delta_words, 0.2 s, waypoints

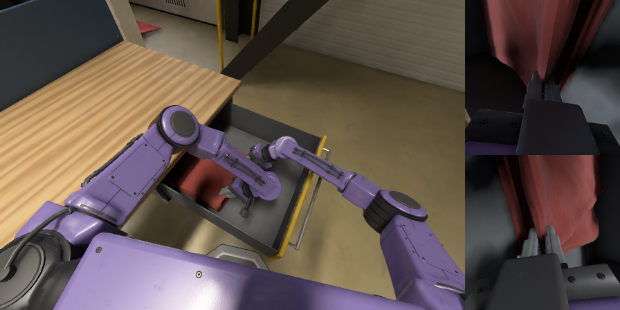R 48 694 402, -68 73 11, -65 -66 38, 14. L -31 695 269, -69 70 15, 62 69 -36, 8. Base. Head 12 57. Camera 1359, 0 84 54, 100 0 0

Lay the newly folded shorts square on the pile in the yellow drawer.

R right 1 tipaway 0 close 5 L right 0 tipaway 0 close 3 B500500500 E501500
